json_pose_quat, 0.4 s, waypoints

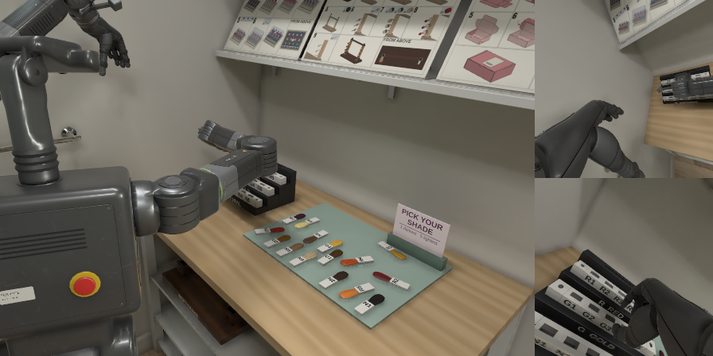R 622 -534 127, 10 -26 -96, 35 -90 28, 19, tips 15 23 124, 15 70 126, 7 44 71, -10 41 61, -21 40 56. L 512 -123 507, 7 -4 -100, -86 50 -8, 96, tips 15 12 123, 21 -106 124, 4 -106 125, -13 -107 122, -28 -104 102. Base. Camera -660 -179 650, 87 -30 -39, -31 -95 3
{"right": {"position": [0.622, -0.534, 0.127], "rotation": [0.138, 0.973, 0.182, 0.024], "gripper": 0.019, "thumb": [0.015, 0.023, 0.124], "index": [0.015, 0.070, 0.126], "middle": [0.007, 0.044, 0.071], "ring": [-0.010, 0.041, 0.061], "little": [-0.021, 0.040, 0.056]}, "left": {"position": [0.512, -0.123, 0.507], "rotation": [0.020, -0.500, 0.865, -0.032], "gripper": 0.096, "thumb": [0.015, 0.012, 0.123], "index": [0.021, -0.106, 0.124], "middle": [0.004, -0.106, 0.125], "ring": [-0.013, -0.107, 0.122], "little": [-0.028, -0.104, 0.102]}, "base": [0.000, 0.000, 0.000]}

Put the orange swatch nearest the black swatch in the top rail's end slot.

{"right": {"position": [0.621, -0.529, 0.154], "rotation": [0.138, 0.973, 0.182, 0.023], "gripper": 0.018, "middle": [0.006, 0.044, 0.074], "ring": [-0.010, 0.039, 0.065], "little": [-0.021, 0.039, 0.060]}, "left": {"position": [0.512, -0.123, 0.508], "rotation": [0.021, -0.500, 0.865, -0.035]}}
